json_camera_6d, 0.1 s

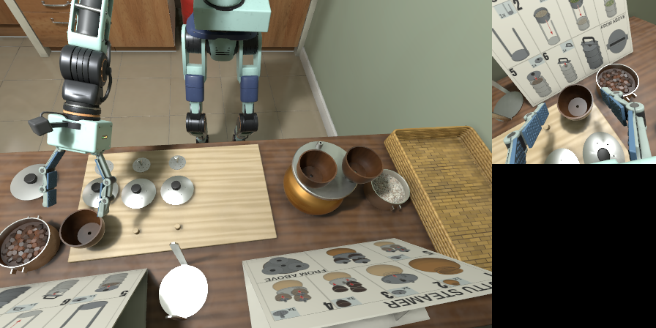R -357 84 558, -18 97 19, -98 -18 0, 102. Camera 684, 9 -52 -85
{"arm": {"position": [-0.357, 0.084, 0.558], "rotation": [-0.031, 0.185, -0.982, -0.983, -0.182, -0.003], "gripper": 0.102}}

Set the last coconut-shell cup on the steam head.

{"arm": {"position": [-0.357, 0.091, 0.561], "rotation": [-0.031, 0.185, -0.982, -0.983, -0.182, -0.003], "gripper": 0.102}}
